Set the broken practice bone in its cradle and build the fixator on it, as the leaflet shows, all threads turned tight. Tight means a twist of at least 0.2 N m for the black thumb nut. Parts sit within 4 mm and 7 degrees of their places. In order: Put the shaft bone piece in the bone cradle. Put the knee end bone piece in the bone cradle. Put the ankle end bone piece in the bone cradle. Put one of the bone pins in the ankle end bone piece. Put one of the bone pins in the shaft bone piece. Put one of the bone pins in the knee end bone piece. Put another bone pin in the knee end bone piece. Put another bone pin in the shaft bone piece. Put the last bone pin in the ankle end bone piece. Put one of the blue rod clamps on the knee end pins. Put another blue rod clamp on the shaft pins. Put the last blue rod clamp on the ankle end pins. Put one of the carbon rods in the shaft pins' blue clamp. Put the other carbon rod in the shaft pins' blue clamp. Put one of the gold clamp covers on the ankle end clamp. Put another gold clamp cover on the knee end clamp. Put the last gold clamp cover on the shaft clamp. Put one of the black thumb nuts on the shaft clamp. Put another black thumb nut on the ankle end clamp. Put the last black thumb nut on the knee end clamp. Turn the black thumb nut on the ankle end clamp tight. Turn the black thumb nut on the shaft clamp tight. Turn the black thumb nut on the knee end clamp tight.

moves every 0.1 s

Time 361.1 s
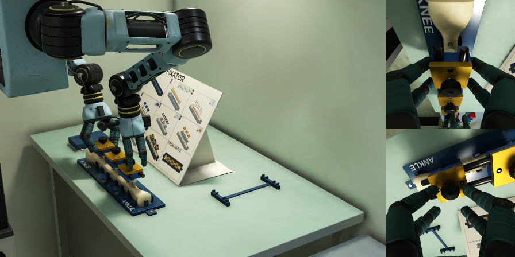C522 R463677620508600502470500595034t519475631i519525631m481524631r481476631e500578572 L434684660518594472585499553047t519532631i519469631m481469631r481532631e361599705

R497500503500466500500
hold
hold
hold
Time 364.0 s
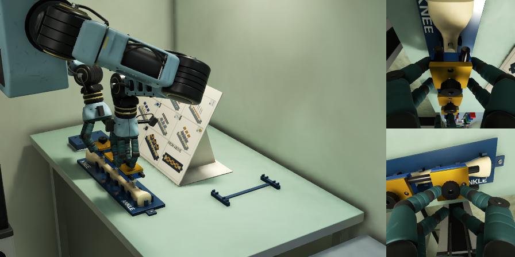C522 R454677618492600498528500404021t518482631i519519631m481510628r481491628e498602557 L434684660518594472585499553047t519532631i519469631m481469631r481532631e361599705

R500500509500571500500t500506498i500490497m500499500r500501500
R502500509500570500500
R504500508500570500500i500491498m500502501r500498501
R505500507500571499500t500505499i500492498
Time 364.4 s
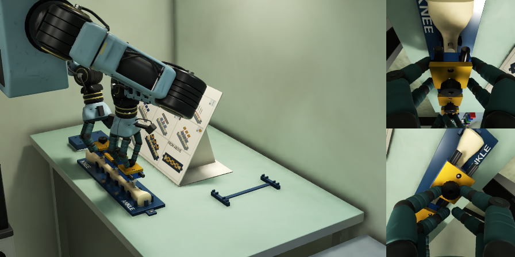C522 R455677621492600504449499414021t518482631i519519631m481509628r481491628e495608553 L434684660518594472585499553047t519532631i519469631m481469631r481532631e361599705

R507500505500571499500i500492498m500503501r500497501
R508500504501571499500t500504499i500493498e490516492
R510500502501571500500m500502501r500498501
R510500500501570500500t500503499i500494498m500502501r500498501
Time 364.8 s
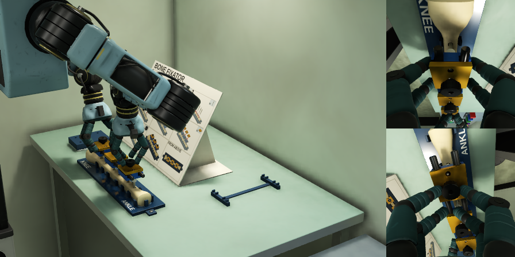C522 R458677623498600508402500479021t518482631i519519631m481512629r481489629e491614550 L434684660518594472585499553047t519532631i519469631m481469631r481532631e361600705

R510500498500570500500
R509500496500569499500
R508500495500563499500
R506500494500553499500t501504499i499493498
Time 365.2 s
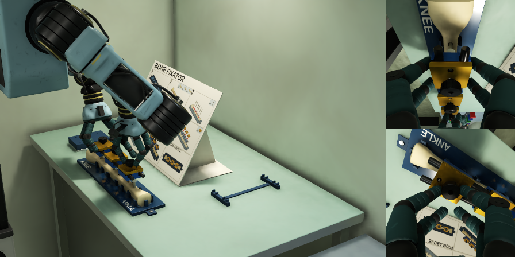C522 R461677623504600507416500554022t518481631i519519631m481513630r481488630e486620548 L434684660518594472585499553047t519532631i519469631m481469631r481532631e361600705

R504500495500535500500i499493498m500499500r500501500
Rt500505499i499493498
R500500498i499493498
Rt500504499i499493498
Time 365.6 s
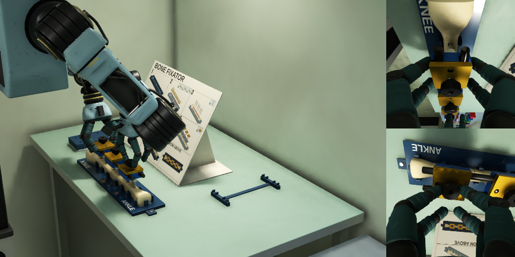C522 R462677622506600505436500577021t518482631i519519631m481512630r481488630e484623547 L434684660518594472585499553047t519532631i519469631m481469631r481532631e361600705

Rt500503499i499494498m500501500r500499500
Ri499495499m500503500r500497500
Rt500501499i500498499m500501500r500499500
R500499499t500501500i500499500m500499500r500501500
Rt500498500i500502500m500501500r500499500
Rt500496500i500504500m500503500r500497500
